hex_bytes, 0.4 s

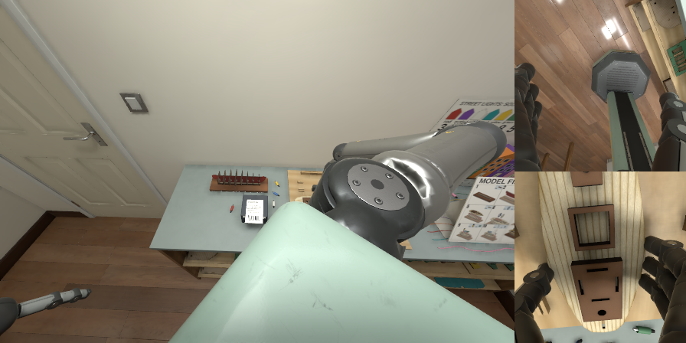R 299 729 432, 0 100 -4, -6 -4 -100, 93, tips 0 -59 145, 23 52 147, 0 52 146, -23 50 146. L -435 464 -13, 0 100 0, 63 0 78, 126, tips 0 76 145, 23 -74 147, 0 -74 147, -23 -74 147. Base. Head -51 49. Camera 767, 0 75 66, 100 0 0

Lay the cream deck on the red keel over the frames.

5E679D6288007FD7E46188008008008008008008008008008008008007FB7FE7FF800800800000800800800800800800800800800800800800800800800800800
